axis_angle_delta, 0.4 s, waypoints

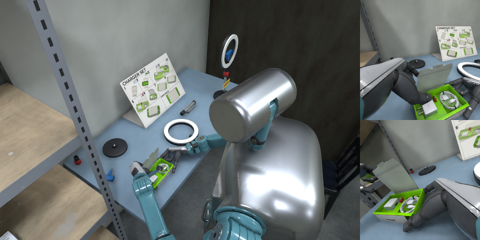R 419 -233 9, 25 89 -39, 96 -26 0, 62, tips 16 -5 125, 16 100 126, 6 45 63. L 465 -124 101, -9 -66 -75, -96 26 -12, 31, tips 15 -15 124, 16 -79 125, 7 -44 74. Base. Camera 71 495 1037, 26 -70 -67, -94 -33 -1

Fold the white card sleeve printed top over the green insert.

right position: 0.0 0.1 -0.1; rotation: -0.91 -0.40 0.14 0.4; gripper: 4.7; thumb: -0.3 1.1 0.2; index: 0.0 -0.9 0.2; middle: 0.0 0.0 0.0
left position: -6.1 0.1 -2.9; rotation: 0.22 0.97 0.10 5.7; gripper: 3.1; thumb: 0.0 0.0 0.0; index: 0.0 0.1 0.0; middle: 0.0 0.0 0.0
base: 0.0 0.0 0.0
